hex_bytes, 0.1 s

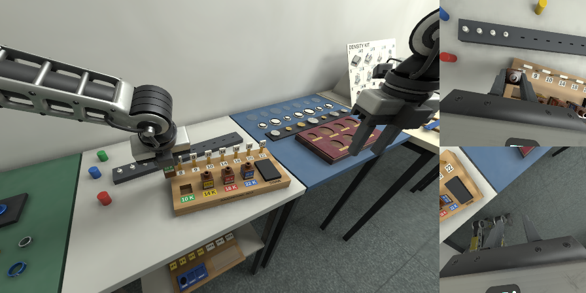R 308 238 287, 0 100 0, 100 0 4, 40. L -135 321 331, -14 91 39, 94 0 35, 29. Base. Camera 1240, 0 63 78, 100 0 0

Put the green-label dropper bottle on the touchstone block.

800800800800800800A257518737C37E97FA838C52800800800
